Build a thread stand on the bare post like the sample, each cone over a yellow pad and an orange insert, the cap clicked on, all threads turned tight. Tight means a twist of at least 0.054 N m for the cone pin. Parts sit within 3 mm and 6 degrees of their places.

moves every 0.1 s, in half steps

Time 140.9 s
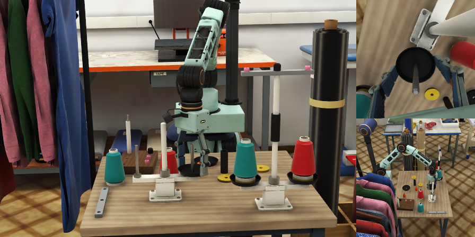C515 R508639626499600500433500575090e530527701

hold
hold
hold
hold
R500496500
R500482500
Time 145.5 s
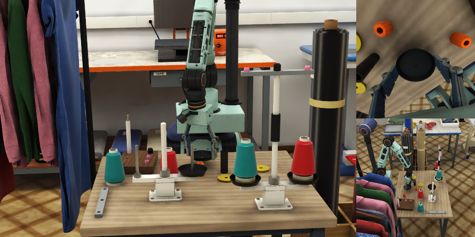C515 R516649693508599515412500547088e525507730

R445436449
R437436450
R433440455
R428440457
R424444462e490504489
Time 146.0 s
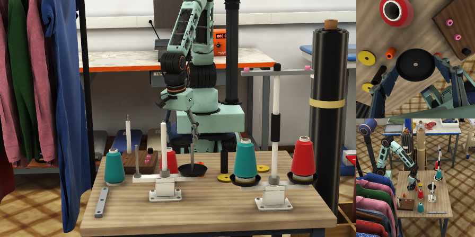C515 R498632680508599515412500547088e521507732

R418446465e490506483
R417448469e485508480
R412452474
R410454476
R413456471
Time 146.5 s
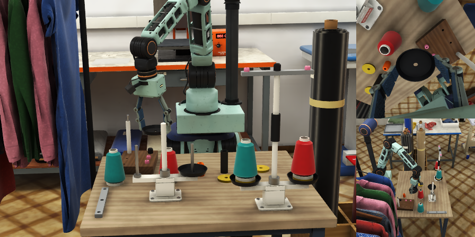C515 R475618673508598515412500547088e516509726

R415456465
R423460450
R433464436
R457472419
R479482406
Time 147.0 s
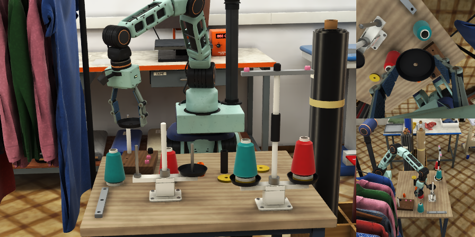C515 R458608656508598516412500547088e508518712

R502494399
R520502398
R529504401
R531506403
R525510420
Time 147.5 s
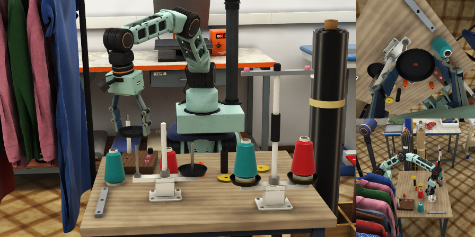C515 R464609629508598516412499547088e503534695

R518512439
R508508469
hold
hold
hold
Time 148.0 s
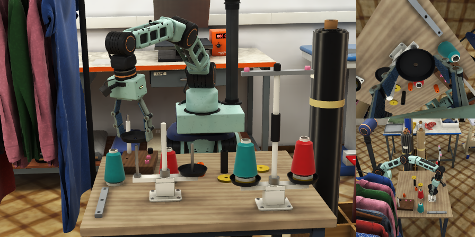C515 R465610623508598516412500547088e501542690

R502508500498500500500
R502516498496500501500
R502518498
R502516500
R502514500
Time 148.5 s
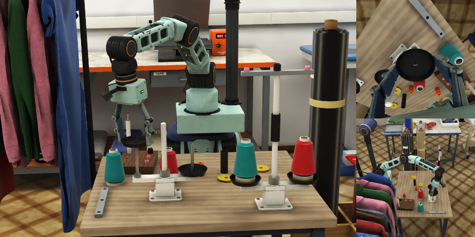C515 R466614623508599514412500547088e503540691

R500516500
R500524498
R500536498
R500548500
R500556500
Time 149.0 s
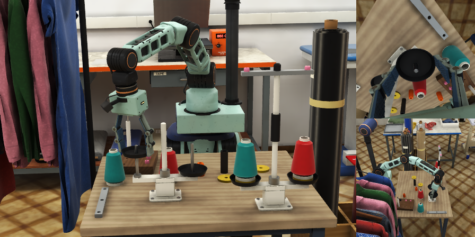C515 R465624623508599514412500547088e503542690

R500556500
R500554500e509514489
R500552500
R500544500
R500528500
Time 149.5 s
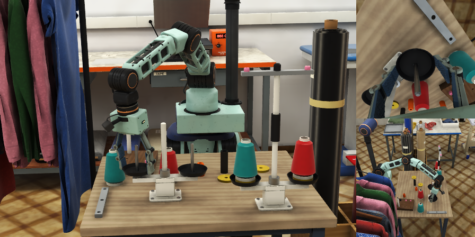C515 R466637623508599514412500547088e504546687

R500516500
hold
hold
hold
R500500500500500500513
hold
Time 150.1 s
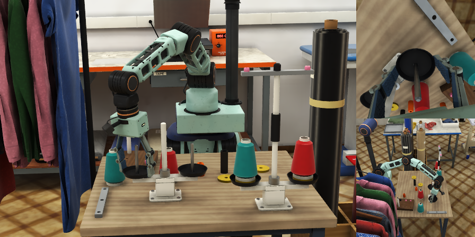C515 R466639623508599514412500547088e504546687

hold
hold
R500490500
R500474500
R501452492
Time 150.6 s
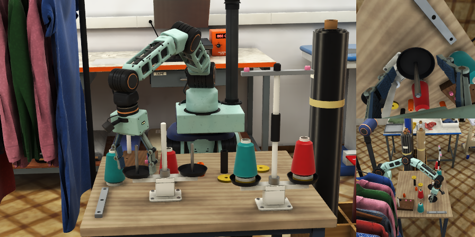C515 R466636623508599514412500547101e504545687

R505432475498500500500
R514418470
R527412478498500502500
R547424502496500503500
R565442530496500503500
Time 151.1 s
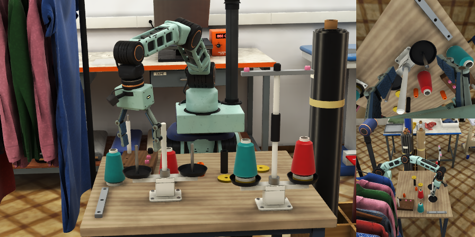C515 R472615618506599511412500547101e506541690

R577460546496500503500
R586474553496500503500
R586484555496500503500
R584492555
R586504555498500500500
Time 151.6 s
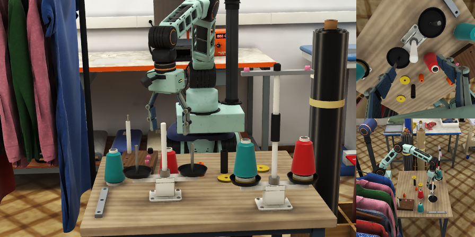C515 R492609631504600507412500547101e522520708

R584522551496500503500
R579538548496500503477e537472549
R575550544
R570560541498500500500
R566568538498500502500
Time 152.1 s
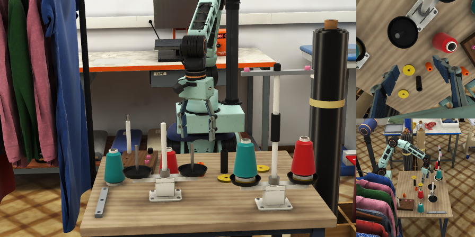C515 R515620645502600504412500547079e531512721

R563572536498498502500
R561576534498498500500
R557578535496500501500
R555578533
R550572529498500500500
